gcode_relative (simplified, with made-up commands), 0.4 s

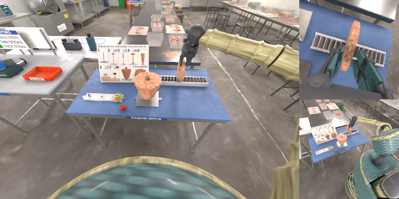R 883 -154 921, 45 1 -89, 4 -100 0, 33. Base. Head 6 47. Camera 130 8 1315, 68 7 -73, 11 -99 0

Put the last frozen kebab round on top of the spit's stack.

G91 G1 X10.5 Y0.1 Z-20.6
